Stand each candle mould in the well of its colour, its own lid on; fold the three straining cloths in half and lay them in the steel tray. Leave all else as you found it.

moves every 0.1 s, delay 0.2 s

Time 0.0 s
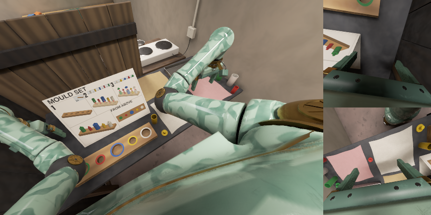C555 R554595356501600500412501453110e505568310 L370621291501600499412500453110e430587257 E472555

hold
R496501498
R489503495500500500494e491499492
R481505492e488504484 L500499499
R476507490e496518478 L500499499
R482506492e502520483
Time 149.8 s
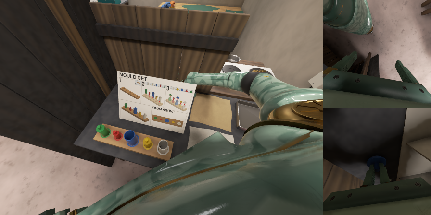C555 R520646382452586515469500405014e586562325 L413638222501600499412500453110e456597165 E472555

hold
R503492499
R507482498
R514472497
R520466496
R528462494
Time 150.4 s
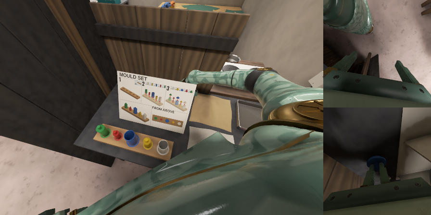C555 R523641382452586516469500405014e589560325 L413638221501600499412500453110e456597165 E472555

R534461493
R538462492
R538464492
R536462492
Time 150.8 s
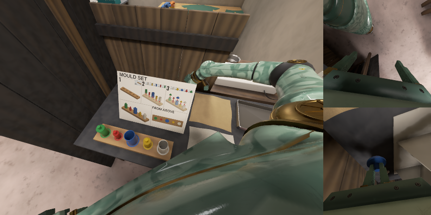C555 R535625379452586516469501405014e601550320 L413638222501600499412500453110e456597165 E472555

R533458492
R525454491500501500500
R516450490
R506448491499502500500
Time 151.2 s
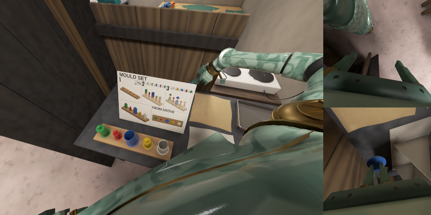C555 R550608376452586516469501405014e613539311 L413638222501600499412500453110e456597165 E472555

R498447492
R493447492499502500500
R489447491500502501500
R483450488500503501500
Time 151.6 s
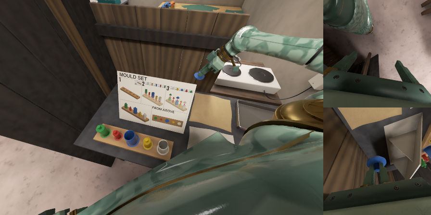C555 R552587372453587517466500406014e619532305 L413638222501600499412500453110e456597165 E472555

R476455486499504500500
R466466483499505500500
R457477481500507500500
R453487480500508500500e484504523
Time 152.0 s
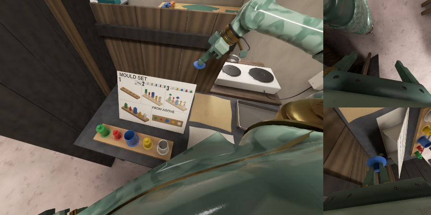C555 R544567367454587520460500408014e619530304 L413638222501600499412500453110e456597165 E472555

R452494479499507501500e480504525
R451498479500507501500e474503528
R451500479500507500500e468505531
R451500478500508500500
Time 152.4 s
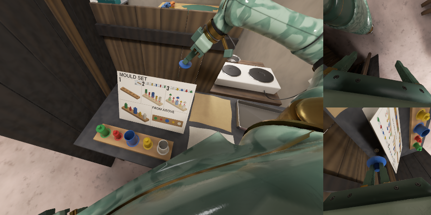C555 R524562359456586525451500413014e612531313 L413638222501600499412500453110e456597165 E472555

R452501478499508501500
R454504476499508501500
R456508473500509500500
R460514470500509500500
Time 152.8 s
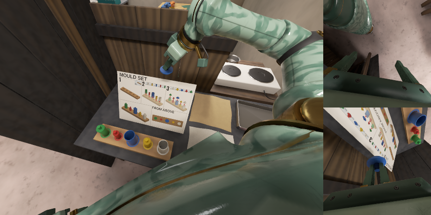C555 R503563350459586530441500419014e597534327 L413638222501600499412500453110e456597165 E472555

R463518468500509500500
R469523466500509500500
R472527465500510500500
R475529465499510500500
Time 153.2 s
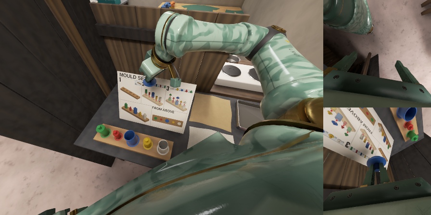C555 R486570337464586536430501428014e576534336 L413638222501600499412500453110e456597165 E472555

R476529464499509500500
R476529464499509501500
R476530464500509500500
R476531465500509500500
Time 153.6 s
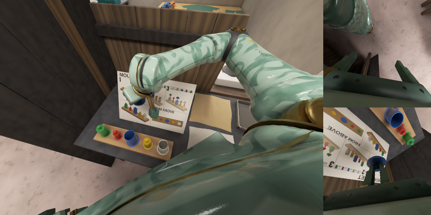C555 R475582322469586540421501439014e554536340 L413638222501600499412500453110e456597165 E472555

R477532467500509500500
R481537470499507501500
R485541475499505501500e469530483
R491539483e483532486
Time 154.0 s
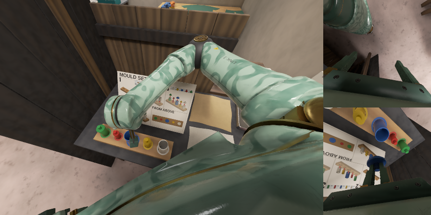C555 R464596308475586544414501450014e530540336 L413638222501600499412500453110e456597165 E472555

R496534491500501500500e494528490
R499525496
R500517497
R500509498
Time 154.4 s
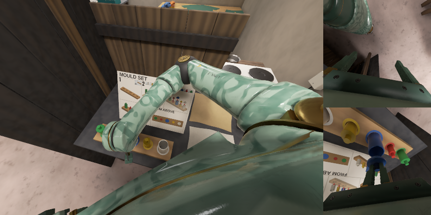C555 R461612301477586545412501453014e521552330 L413638222501600499412500453110e456597165 E472555

hold
hold
hold
R499501500
R498504499
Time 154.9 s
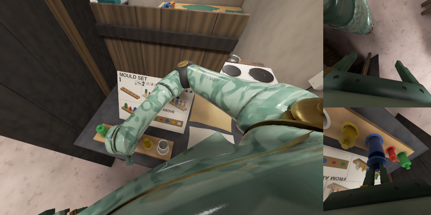C555 R461616301476586545412500453014e521556329 L413638222501600499412500453110e456597165 E472555

R499506498
R500506499
R500505500
R500505500
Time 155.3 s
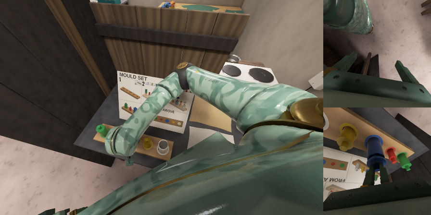C555 R460618301477586545412501453014e521557328 L413638222501600499412500453110e456597165 E472555

R500505500
R500504500
R500504500
R500505500
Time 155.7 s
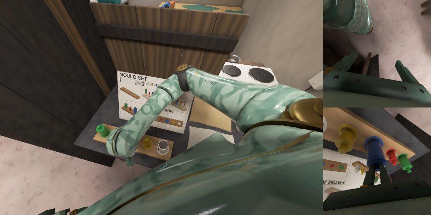C555 R460620301477586545412500453014e521558327 L413638222501600499412500453110e456597165 E472555

R500506499
R500508499
R501508500498500500500
R501508500
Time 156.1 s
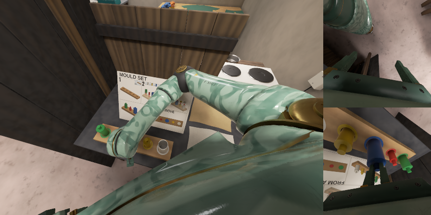C555 R459621301476586546412501453014e520559327 L413638222501600499412500453110e455597165 E472555

hold
hold
R501505500
R501503500
R500501500
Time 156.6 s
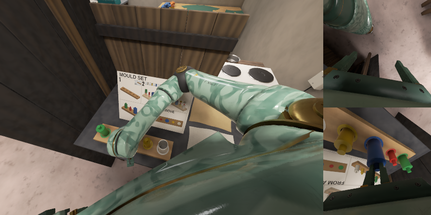C555 R460620301476585546412501453014e521559327 L413638222501600499412500453110e456597165 E472555

R500500499498500500512
R501500500499500500500
R501499500500500500510
R500497500
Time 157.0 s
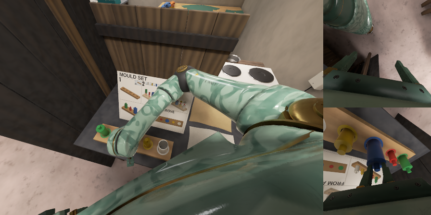C555 R460620301476586545412500453026e521559327 L413638222501600499412500453110e456597165 E472555

R500494499500500500504
R500485499
R500476500
R500473500
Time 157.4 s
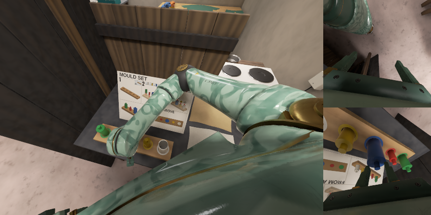C555 R460619301476586545412500453040e521558328 L413638222501600499412500453110e456597165 E472555

R501477500
R500487500
R500495500
hold
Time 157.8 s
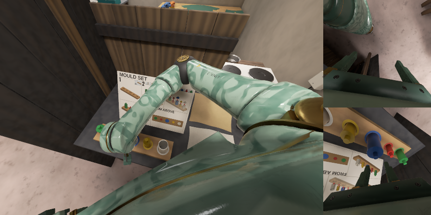C555 R460608301476586545412500453040e520552330 L413638222501600499412500453110e456597165 E472555

hold
B500500501
B503502506
B509506514
B515510523
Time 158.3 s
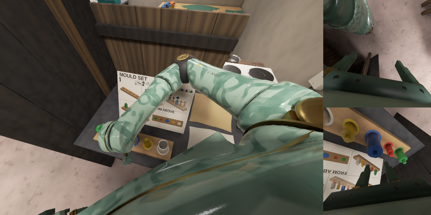C555 R460608301476586545412500453040e520550330 L413638222501600499412500453110e456597165 E472555

B520513533
B524517541
B527520546
B530521550
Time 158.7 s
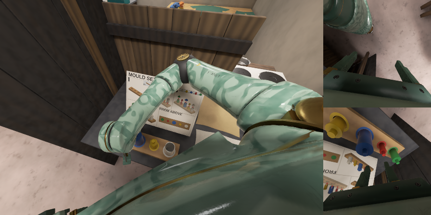C555 R460608301476586545412500453040e520551330 L413638222501600499412500453110e456597165 E472555

B532522553
B531522553
B530521550
B527519545
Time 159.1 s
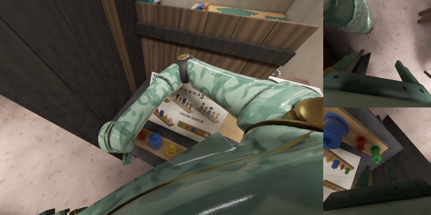C555 R460608301476586545412500453040e520551330 L413638221501600499412500453110e456597165 E472555

B524517539
B519513532
B514509523
B507505512
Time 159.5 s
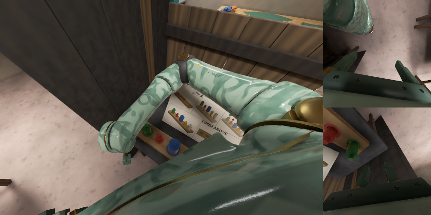C555 R460608301476586545412500453040e520550329 L414638221501600499412501453110e456597165 E472555

hold
hold
hold
hold
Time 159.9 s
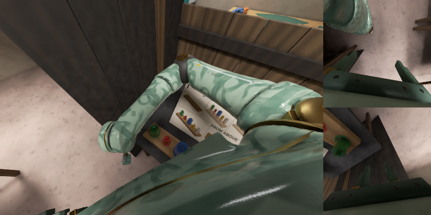C555 R460608301476586545412500453040e520550330 L414638222501600499412501453110e456597165 E472555

hold
hold
R506495504499499500500
R513491509498499499500
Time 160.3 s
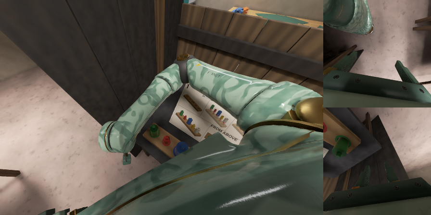C555 R460608301476586545412500453040e520551330 L414638222501600499412500453110e456597165 E472555

R521486515497498498500
R526482520497497497500
R531478524496497497500
R534476526495497497500
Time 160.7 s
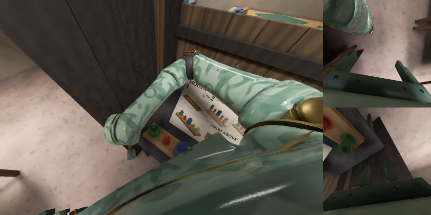C555 R465604304476588542413500451040e527548333 L413638222501600499412500453110e456597165 E472555

R536475527495497497500
R536475527495496496500e556485505
R536474527495496496500e556486500
R536475526495497496500e554486496
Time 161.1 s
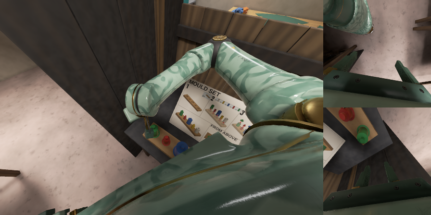C555 R479595315478591535415500447040e548540339 L413638221501600499412501453110e456597165 E472555

R536475527495497496500
R536476527495496496500
R538477527495496496500
R540480526495496496500
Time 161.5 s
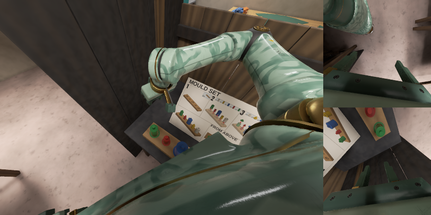C555 R494584326481595527418500442040e572534338 L413638221501600499412501453110e456597165 E472555

R543483524496496496500
R545486524496495496500
R546489522496495496500
R546491522496495496500
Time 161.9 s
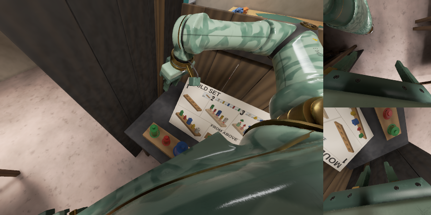C555 R512575337485597519422500437040e591530330 L413638221501600499412501453110e456597165 E472555

R547492522496495495500
R547493522496494495500
R547493522496495495500
R548494523497495496500
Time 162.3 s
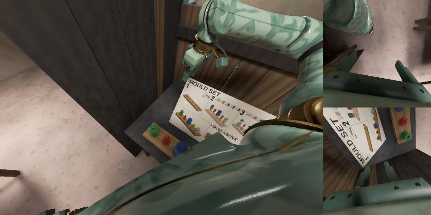C555 R531571346489599512427500431040e606529320 L413638221501600499412500453110e456597165 E472555

R547496524497495496500
R547498524497495496500
R545502525497496495500
R544508525497496495500
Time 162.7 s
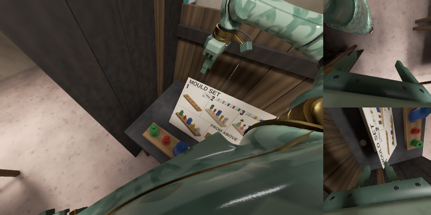C555 R552568355493600505433499425040e613529312 L413638222501600499412500453110e456597165 E472555

R537521522498497496500
R529534517499497497500
R517544509
R507550504
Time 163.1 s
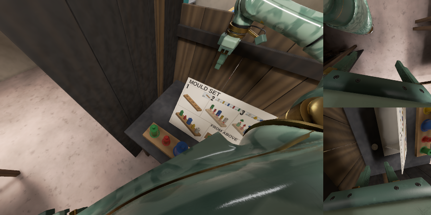C555 R570572365498600500438499422040e615530310 L413638221501600499412500453110e456597165 E472555

R501553501
R499553500501500500503
R499553499
R499552499
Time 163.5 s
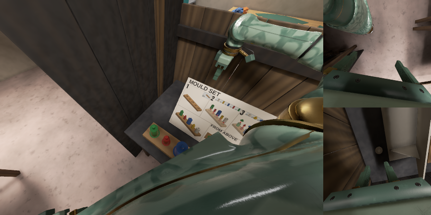C555 R574592368500600499439499421040e615533309 L413638221501600499412500453110e456597165 E472555

R498553498
R497551498
R497545497e490511510
R497537497e492508507
